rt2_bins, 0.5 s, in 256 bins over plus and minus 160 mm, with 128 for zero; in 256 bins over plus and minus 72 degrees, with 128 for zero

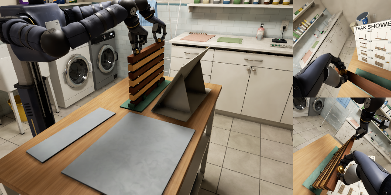R 566 -60 294, 0 0 -100, 19 98 0, 19, tips 15 30 124, 24 64 125, 6 63 125, -10 41 58, -21 40 52. L 645 208 295, -1 1 -100, -83 -56 0, 17, tips 16 -31 124, 24 -62 125, 6 -64 125, -10 -40 60, -21 -40 54. Base. Camera 788 -1030 550, -16 87 -46, 99 17 -1

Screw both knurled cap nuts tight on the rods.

0 128 128 128 127 128 36 245 129 132 127 128 127 127 128 127 127 128 129 127 128 128 128 128 128 128 128 128 34 249 128 127 128 128 128 128 128 128 128 128 127 126 128 127 127 128 128 128
